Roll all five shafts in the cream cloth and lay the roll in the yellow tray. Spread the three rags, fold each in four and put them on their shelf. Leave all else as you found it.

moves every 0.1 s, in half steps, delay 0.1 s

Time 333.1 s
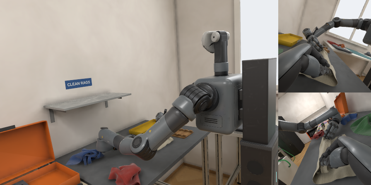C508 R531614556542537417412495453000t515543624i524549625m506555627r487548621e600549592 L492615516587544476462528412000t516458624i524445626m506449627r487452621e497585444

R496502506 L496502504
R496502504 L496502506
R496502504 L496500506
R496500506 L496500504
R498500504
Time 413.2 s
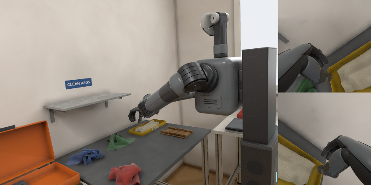C508 R524599650483598514425478562028t517524624i526569625m506569625r485569621e632549591 L484600601483598513579521442028t517476624i526431625m506431625r485430621e507553489

R501498480498496500500 L492502490502508502500
R499496470498494498500 L489504484502514500500
R498496462498492498500 L485502481504518500500
R498496454498488498500 L479502477506520502500
R498494446498488496500 L477504473506522502500
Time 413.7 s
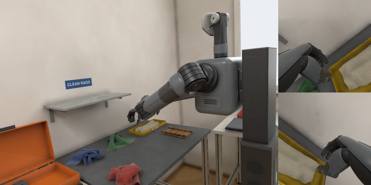C508 R524598642484598512421480558028t517524624i526569625m506569625r485569621e636549590 L481601598484597517571523433028t517476624i526431625m506431625r485430621e501554481

R498494442498488496500 L479504471506524502500
R497496440498486496500 L479504471506524502500
R494496442498486496500 L477504471506524502500
R492498442496486496500e506490502 L477504473506526502500e472486453
R489502439496484498500e502494502 L477504471506526502500
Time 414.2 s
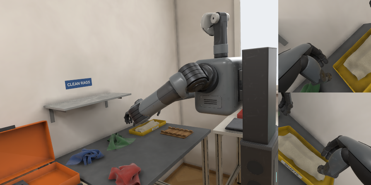C508 R523597626486599509414484548028t517524624i526569625m506569625r485569621e639547591 L475602590486596526553529421028t517476624i526431625m506431625r485430621e494554467

R486502441498484498500e498498502 L475504471506524502500
R484506441498484498500 L477506473504524500500
R480506443498484498500 L477504473504524500500
R478508443498484498500 L477502473506524502500
R478508445500484498500 L475504473506524502500
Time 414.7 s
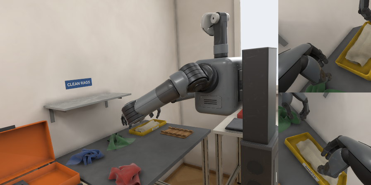C508 R519598610487599505407486534028t517524624i526569625m506569625r485569621e637548590 L469603583491594533533534412028t517476624i526431625m506431625r485430621e488549457

R478510443500484498500 L475506473506524502500
R476510443498484498500 L477504473506524502500
R476510445498484498500 L477506473506524502500
R476510445500484498500 L475504473506524500500
R478510449500486498500 L477504473504524500500
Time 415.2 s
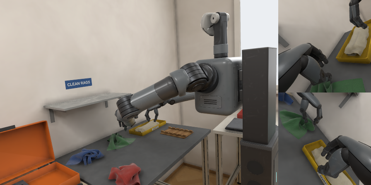C508 R513601595489599502403488520028t517524624i526569625m506569625r485569621e632551590 L463604576497592539511540409028t517476624i526431625m506431625r485430621e483539453

R482508453498486498500 L477504473504522502500
R486508459498488498500 L481504477504520502500
R485506467500490500500 L485502481504518500500
R489504476500494500500 L489502486502514500500
R493502484500496500500 L492502490500508500500
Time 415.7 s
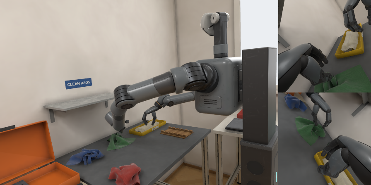C508 R508603583490599501401490509028t517524624i526569625m506569625r485569621e627553589 L457605569504590543492543410028t517476624i526431625m506431625r485430621e481531455

R496502490 L496500496500504500500
hold
L502500500
hold
Rt500501500i500499500m500499500r500499500 L500500498t500499500i500501500m500501500r500502500
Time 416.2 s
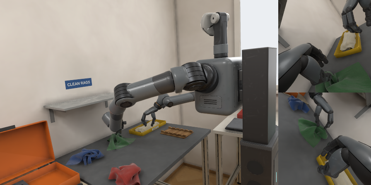C508 R508604582490599501401490508028t517524624i526569625m506569625r485569621e626553588 L457605569505590543490543410028t517476624i526431625m506431625r485430621e481530456

R496500500 L496500494498496500500t500495499i500503499m500502499
R492500498 L494500490496492500500t500498500i500502500m500502500
R488500495500502498500e484496501 L493500486494486500500m500501500
R484502495500504498500 L491500482494482498500
R480502495500504498500 L489502478492482498500
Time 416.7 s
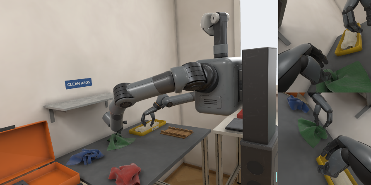C508 R506604581491600501401491509027t517525624i525568625m506568625r486568621e623553588 L456605566502592540497540408024t517473624i525433625m506433625r486432621e481530451

R480504495498504498500 L487500475492480498500
R478502495498504498500 L489500476492480498500
R476502493500504498500 L487500475490480500500
R472502493500504498500 L487500477490480500500
R472504495500506498500 L489500478492478498500
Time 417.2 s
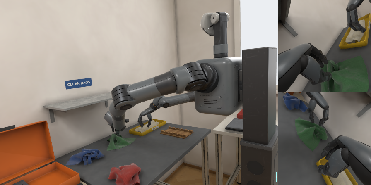C508 R499605579493600500401493513027t517525624i525568625m506568625r486568621e616554586 L452605558496595532518532407024t517474624i525433625m506433625r486432621e481531443

R470504493500506498500 L489500476492478498500
R470504491500506498500 L487502475490480498500
R472504493500506498500 L487502477490480498500
R472504495500506498500 L487500477492480498500
R472506493500506498500 L487500475492480498500
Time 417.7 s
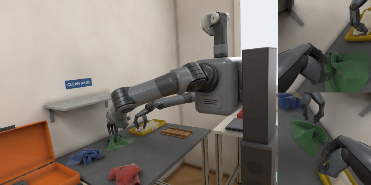C508 R492606578495600500402495518027t517525624i525568625m506568625r486568621e607556583 L448606552493597524535524410024t517474624i525433625m506433625r486432621e482533438

R472506491500506498500 L489500476490480498500
R472506493500506498500 L489504478490478498500
R472508493500506498500 L489504480492478498500
R472510493500506500500 L491508482492480498500
R472510493500504500500 L491508486492480498500
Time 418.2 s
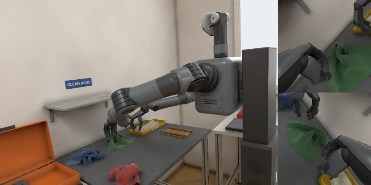C508 R484608576497600500403497524027t517525624i525568625m506568625r486568621e598556579 L445607546492599515553517417024t517474624i525433625m506433625r486432621e482533436

R476512493500504498500 L495510488492480496500
R478514495500506498500 L497512488492478496500
R480514495 L498514490492478494500
R482514493500504500500 L498516492494480494500
R486514495500504498500 L496516494494480496500
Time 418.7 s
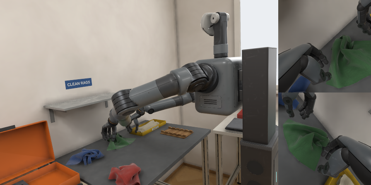C508 R477612574499600500404499528027t517525624i525568625m506568625r486568621e591556574 L444610542495600507570508429024t517474624i525433625m506433625r486432621e483535438

R488514497 L496516492494480496500
R490510498500502500500 L498514494494482496500
R492508498 L498512494494484496500
R492506498500502500500 L500508496496486496500
R494506498 L498506498498492498500e500498508
